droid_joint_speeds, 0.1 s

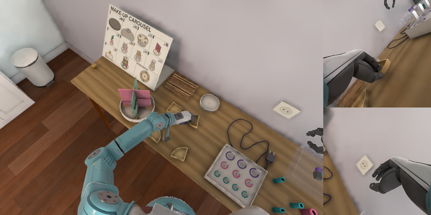R joints 48 69 -46 102 49 -26 28, 601 -353 210, 48 13 -87, 84 22 50, 18, tips 15 30 124, 24 63 126, 6 63 126. L joints 30 34 -36 92 62 -33 -25, 555 138 44, 31 -29 -91, -66 62 -42, 0, tips 16 -40 124, 23 -55 125, 6 -54 125. Torso joints 318. Base. Camera 139 121 923, 44 18 -88, 39 -92 1

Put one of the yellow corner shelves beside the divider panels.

[0.00, 0.00, 0.00, 0.00, 0.00, 0.00, 0.00, 0.81, 0.000, 0.000, 0.000, 0.000, 0.000, 0.000, 0.000, 0.000, 0.000, 0.00, 0.00, 0.00, 0.00, 0.00, 0.00, 0.00, 1.00, 0.000, 0.000, 0.000, 0.000, 0.000, 0.000, 0.000, 0.000, 0.000, 0.000, 0.000, 0.000, 0.00]
